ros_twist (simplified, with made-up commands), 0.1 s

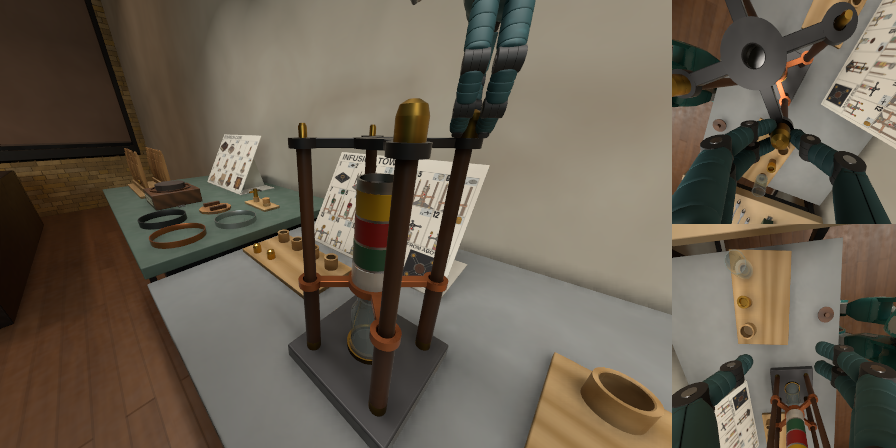R 398 -99 1065, 1 -1 -100, -100 4 -1, 68, tips 0 -43 145, 12 42 147, -12 42 146. L 454 135 1083, -3 0 -100, 93 37 -3, 13, tips 0 14 145, 12 -16 146, -12 -15 147. Base. Head 43 23. Camera 176 63 1074, 67 63 -39, 68 -73 0

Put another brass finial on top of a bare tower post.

right_twist: {linear: {x: 0.000, y: 0.000, z: 0.000}, angular: {x: 0.00, y: 0.00, z: 0.00}}
right_gripper: {position: 0.068}
right_thumb: {thumb_x: 0.000, thumb_y: 0.000, thumb_z: 0.000}
right_index: {index_x: 0.000, index_y: 0.000, index_z: 0.000}
right_middle: {middle_x: 0.000, middle_y: 0.000, middle_z: 0.000}
left_twist: {linear: {x: 0.000, y: 0.000, z: 0.003}, angular: {x: 0.00, y: 0.00, z: 0.00}}
left_gripper: {position: 0.018}
left_thumb: {thumb_x: 0.000, thumb_y: 0.015, thumb_z: 0.001}
left_index: {index_x: 0.000, index_y: -0.014, index_z: 0.000}
left_middle: {middle_x: 0.000, middle_y: -0.013, middle_z: 0.000}
cmd_vel: {linear: {x: 0.000, y: 0.000}, angular: {z: 0.00}}
head: {pan: 0.00, tilt: 0.00}
